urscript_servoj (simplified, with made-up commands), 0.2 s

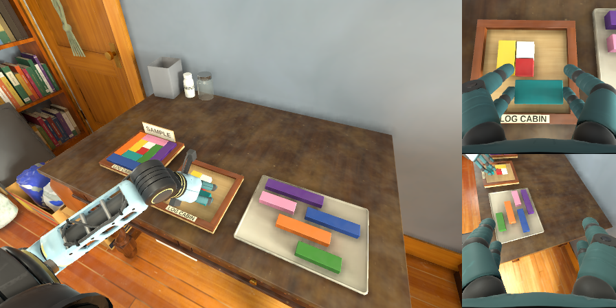R joints 59 60 -24 87 -70 89 -142, 535 -283 344, 32 73 -60, 94 -30 14, 112, tips 19 -66 131, 19 66 131, -19 66 131, -19 -66 131. L joints -13 45 1 135 27 -76 122, 452 297 78, 62 1 -78, 2 -100 0, 64, tips 19 40 131, 19 -40 131, -19 -41 131, -19 41 131. Torso joints 655. Base. Camera 128 37 582, 66 32 -67, 44 -90 0
right: servoj([1.0276, 1.0528, -0.4266, 1.5211, -1.2200, 1.5462, -2.4763])
right: rq_move(0)
right: set_thumb([0.019, -0.066, 0.131])
right: set_index([0.019, 0.066, 0.131])
right: set_middle([-0.019, 0.066, 0.131])
right: set_ring([-0.019, -0.066, 0.131])
left: servoj([-0.2332, 0.7926, 0.0143, 2.3601, 0.4736, -1.3340, 2.1271])
left: rq_move(108)
left: set_thumb([0.019, 0.040, 0.131])
left: set_index([0.019, -0.040, 0.131])
left: set_middle([-0.019, -0.041, 0.131])
left: set_ring([-0.019, 0.041, 0.131])
set_torso([0.655])
set_base([0.000, 0.000, 0.0000])

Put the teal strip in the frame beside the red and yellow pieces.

right: servoj([1.0290, 1.0515, -0.4278, 1.5220, -1.2216, 1.5460, -2.4744])
left: servoj([-0.2347, 0.7929, 0.0165, 2.3588, 0.4756, -1.3321, 2.1258])
left: rq_move(107)
left: set_index([0.019, -0.041, 0.131])
left: set_middle([-0.019, -0.027, 0.130])
left: set_ring([-0.019, 0.027, 0.130])
set_base([0.000, 0.003, -0.0003])
